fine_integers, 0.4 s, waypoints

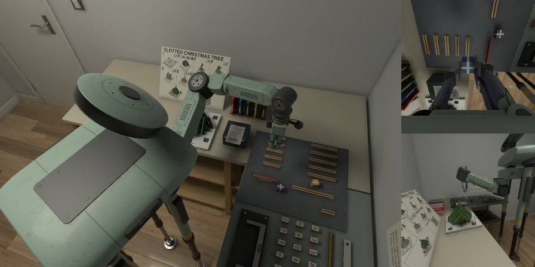R 583 -264 198, 1 -1 -100, -93 -38 0, 25. Base. Camera -85 -498 1097, 45 45 -77, 63 -77 -9
58308,-26443,19803,26020,-17483,174,2521,0,0,0

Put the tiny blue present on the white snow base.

59392,-11707,22820,25956,-17608,19,1760,23,1,-4
